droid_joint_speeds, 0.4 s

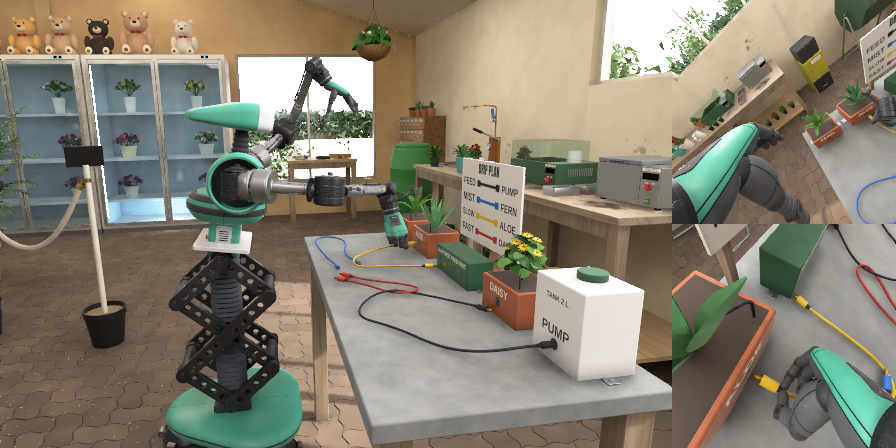R joints 95 23 -94 73 72 -85 149, 629 -95 878, 26 42 -87, 0 -90 -44, 0, tips 18 37 107, 19 53 109, 7 46 62, -10 44 55, -22 42 50. L joints 134 41 -64 83 86 -115 41, 451 206 1361, 0 0 -100, -100 0 0, 96, tips 15 12 123, 21 -106 124, 4 -106 125, -13 -107 122, -28 -104 102. Torso joints 230. Base. Camera 152 -1716 1324, 14 97 -21, 99 -14 -2

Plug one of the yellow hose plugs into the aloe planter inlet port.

[-0.01, -0.05, 0.01, -0.10, 0.00, 0.01, -0.05, 1.00, 0.000, 0.000, 0.000, 0.000, 0.000, 0.000, 0.000, 0.000, 0.000, 0.000, 0.000, 0.000, 0.000, 0.000, 0.000, 0.00, 0.00, 0.00, 0.00, 0.00, 0.00, 0.00, 0.00, 0.000, 0.000, 0.000, 0.000, 0.000, 0.000, 0.000, 0.000, 0.000, 0.000, 0.000, 0.000, 0.000, 0.000, 0.000, 0.000, 0.000, 0.000, 0.000]
